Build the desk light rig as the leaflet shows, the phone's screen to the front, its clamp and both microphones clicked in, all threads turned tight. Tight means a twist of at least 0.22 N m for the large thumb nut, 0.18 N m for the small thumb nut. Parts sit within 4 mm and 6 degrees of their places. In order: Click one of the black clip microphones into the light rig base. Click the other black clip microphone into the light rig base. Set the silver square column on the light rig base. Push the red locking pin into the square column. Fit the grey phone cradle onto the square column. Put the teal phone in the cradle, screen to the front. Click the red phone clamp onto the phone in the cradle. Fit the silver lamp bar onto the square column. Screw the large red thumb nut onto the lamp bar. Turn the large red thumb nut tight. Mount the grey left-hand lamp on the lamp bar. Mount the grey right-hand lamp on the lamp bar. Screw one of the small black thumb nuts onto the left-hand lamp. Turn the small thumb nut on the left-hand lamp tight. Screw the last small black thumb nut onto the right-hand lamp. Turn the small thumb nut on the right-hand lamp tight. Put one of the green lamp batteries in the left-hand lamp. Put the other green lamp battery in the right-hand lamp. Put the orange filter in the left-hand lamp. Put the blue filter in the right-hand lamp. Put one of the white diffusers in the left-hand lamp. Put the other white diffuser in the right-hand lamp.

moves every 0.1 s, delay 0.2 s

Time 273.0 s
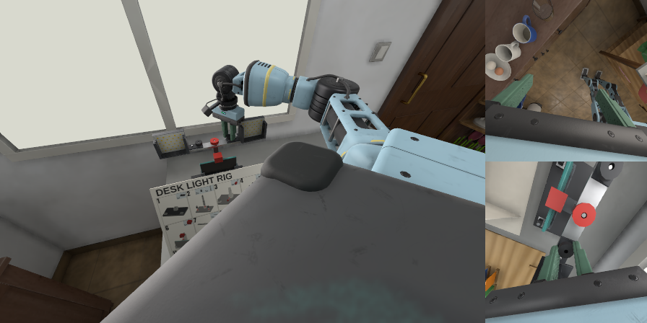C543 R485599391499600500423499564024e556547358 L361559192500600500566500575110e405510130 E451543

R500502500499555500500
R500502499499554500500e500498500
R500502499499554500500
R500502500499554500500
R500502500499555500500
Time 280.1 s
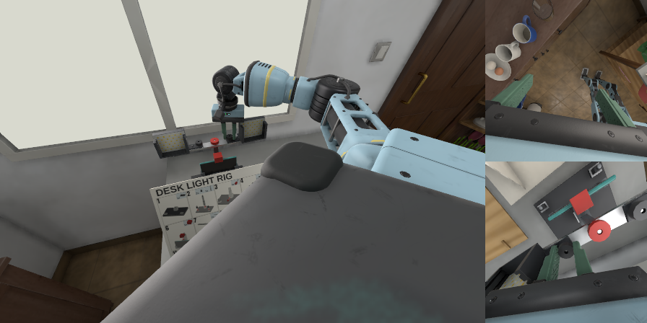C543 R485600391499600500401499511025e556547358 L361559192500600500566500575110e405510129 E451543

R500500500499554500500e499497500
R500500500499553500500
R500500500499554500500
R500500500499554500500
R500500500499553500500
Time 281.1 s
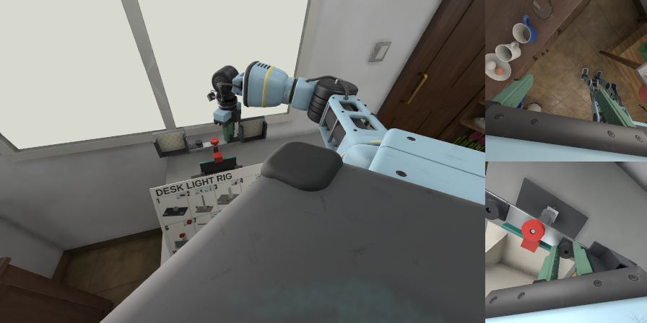C543 R485600391499600500557500583025e555548358 L360559192500600500566500575110e405510130 E451543

R500500500499553501500
R500500500499553501500
R500500499499554501500
R500500499499554501500
R500500499499554501500e501497500
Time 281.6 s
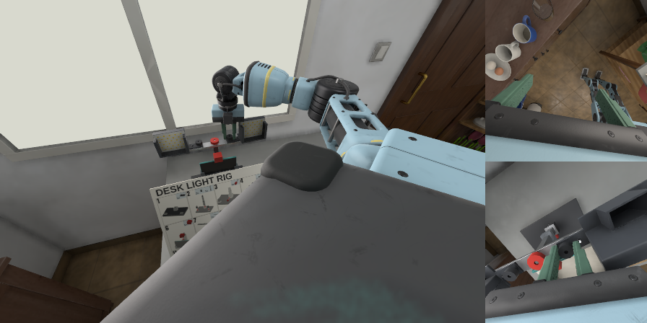C543 R485600391499600500600501494025e555548358 L361559192500600500566500575110e405510130 E451543

R500500500499554500500
R500500500499553500500
R500500499500553500500
R500500499500554501500
R500501499499550501500
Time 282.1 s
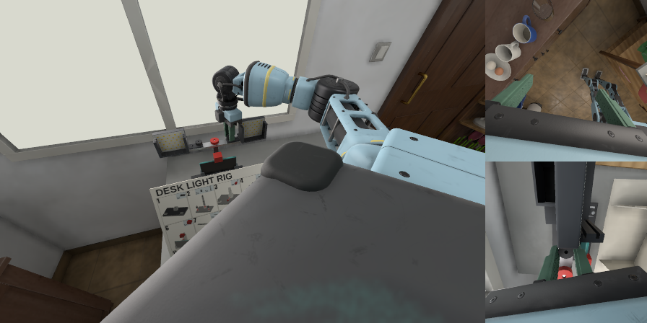C543 R485600391499600500547500412025e556547358 L361559192500600500566500575110e405510130 E451543

R500500500499531500500
R500500500499511500510
hold
hold
hold
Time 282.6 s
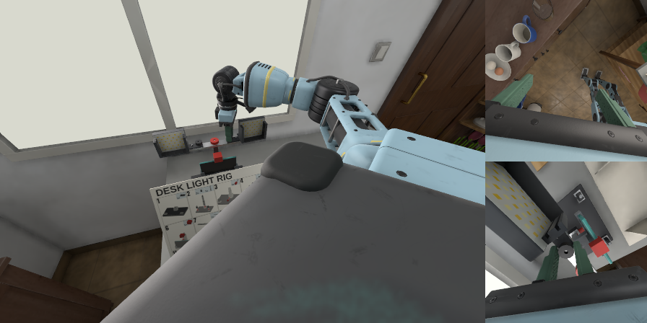C543 R485600391499600500489500401034e556548358 L361559192500600500566500575110e405510130 E451543

R500500500500496500500
R500500500501477500500
R500500500501457500500e501497500
R500500500500448500500
R500500500500446500500
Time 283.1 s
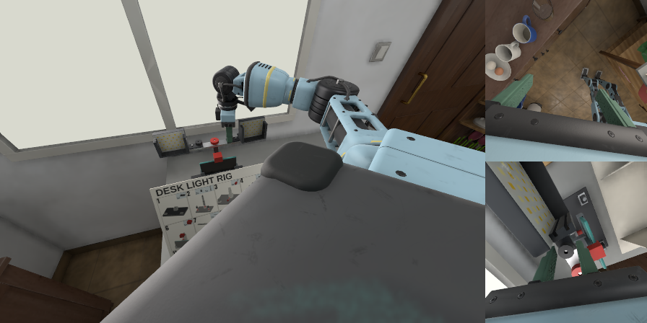C543 R485600391499600500514500401035e556548358 L361559192500600500566500575110e405510129 E451543

R500500500501446500500
R500500501501446500500
R500500501501446499500
R499500500500447499500e499497500
R499500500500447500500
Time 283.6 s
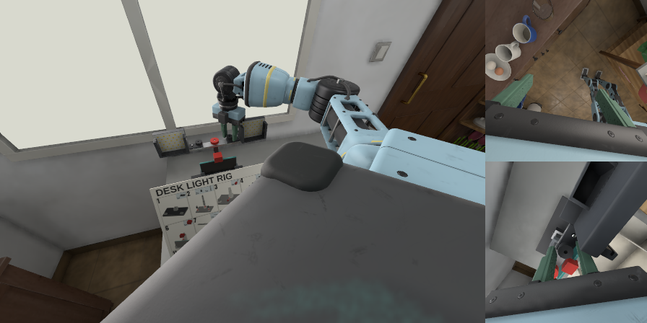C543 R485600391499600500592501461035e556548358 L361559192500600500566500575110e405510129 E451543

R500500500501446500500
R500500500501446500500
R500500500500447500500
R500500500500447500500
R499500500501446500500
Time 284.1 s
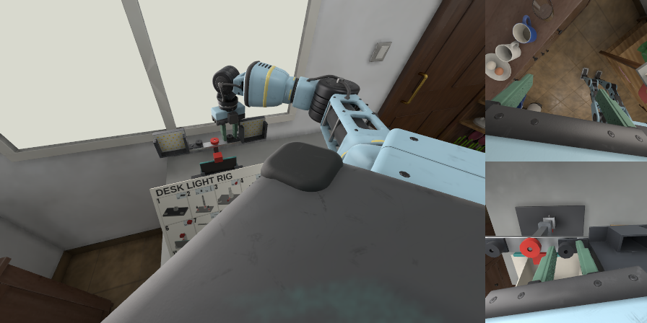C543 R485600391499600500581501558035e556548358 L361558192500600500566500575110e405510129 E451543

R500500500501446500500e500497500
R500500499500447499500
R500500500500447500500
R500501500500446500500
R500500500501446500500
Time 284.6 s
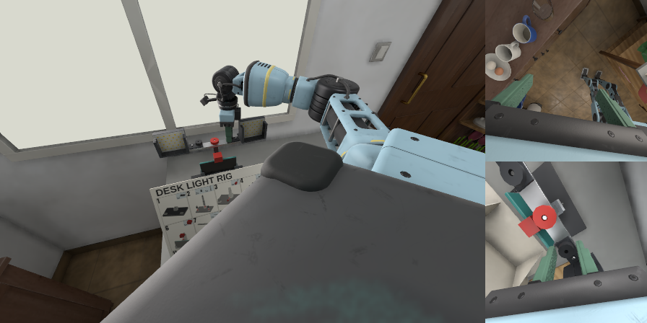C543 R485600391499600500492500600035e555547358 L361559192500600500566500575110e405510130 E451543

R500500499501447500500
R500500499500447500500
R500500500500450499500e500497500
R500500500500469499500
R500500500500490500500
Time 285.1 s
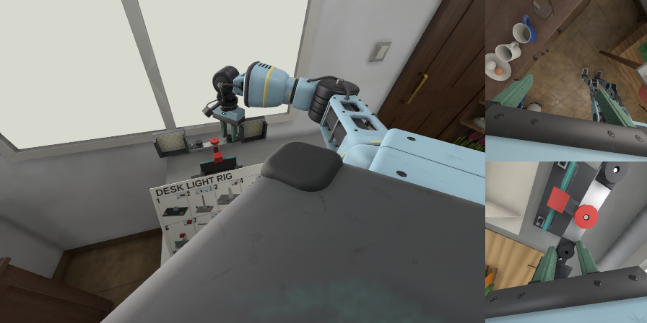C543 R485600391499600500411499545035e556548358 L361559192500600500566500575110e405510129 E451543

hold
R500500500500500500500
R500500500
R500500500500496500500
R500500500500478500500
R501500500500458500500
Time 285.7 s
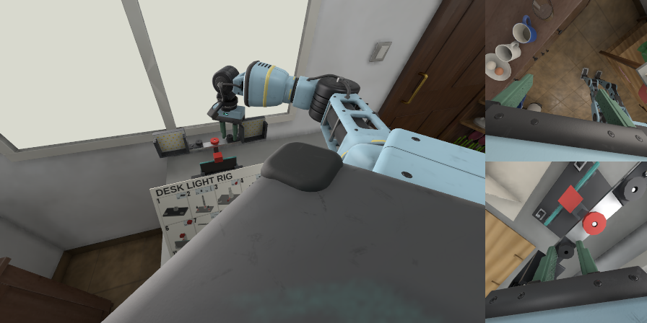C543 R485600390499600500404499528035e556547358 L361558192500600500566500575110e406510129 E451543

R501500500501448500500
R500500500501446500500
R500500500500446500500
R500500500500450499500e499497500
R500500500501469499500
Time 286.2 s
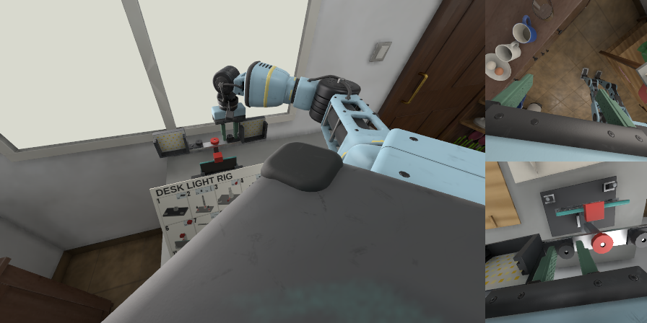C543 R485600390499600500410499456035e556548357 L361558192500600500566500575110e406510129 E451543

hold
R500501500500499500500
hold
R500500500500500500482
hold
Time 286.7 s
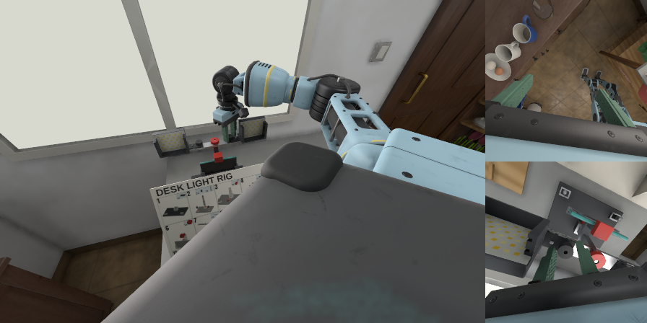C543 R485600390499600500441500419035e556547358 L361558192500600500566500575110e406510129 E451543

hold
hold
hold
hold
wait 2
R500500500499504500500
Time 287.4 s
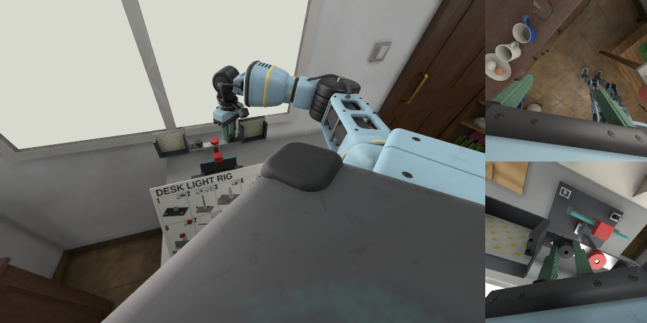C543 R485600391499600500441500419025e556547358 L361558192500600500566500575110e406510129 E451543

R500500500499523501500
R501500500499543501490
R500500500499552501500
R500500500499553500500
R499500500499553500500
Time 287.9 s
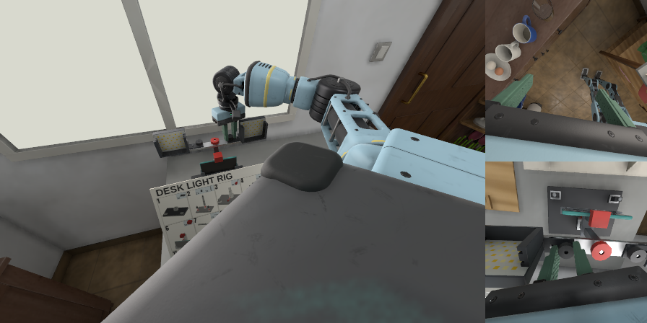C543 R486600391499600500412499452024e556547357 L361558192500600500566500575110e406510129 E451543

R500500500499554501500e500498500
R500500500500554501500
R500500500500554501500
R500500500499554500500
R500500500499553500500
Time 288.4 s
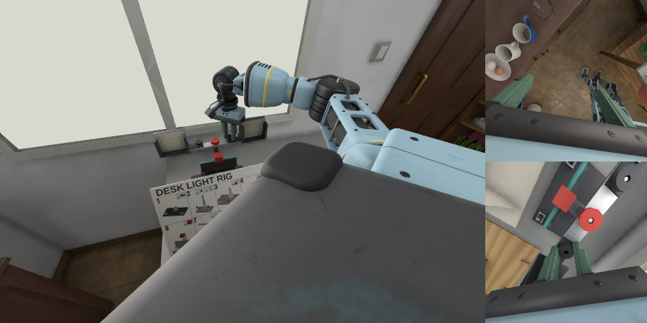C543 R485600391499600500414499550024e556547358 L361559192500600500566500575110e405510129 E451543

R500500500500553501500
R500500500500554501500e501497500
R500500500500554501500
R500500500499554500500
R500500501499553500500
